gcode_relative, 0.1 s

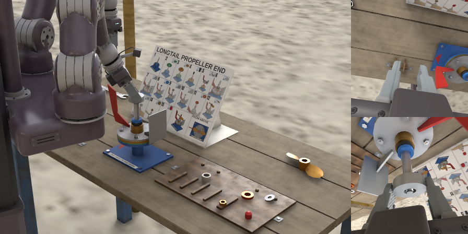R 375 153 224, 48 -13 -87, 26 97 0, 53. L 401 415 307, 0 0 -100, 26 -97 0, 30. Base. Camera -368 -1419 945, 45 79 -42, 87 -50 0

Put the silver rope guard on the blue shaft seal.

T1 G91 G1 X0.3 Y-0.4 Z-7.4 A0.0 B0.0 C0.0 S42.7
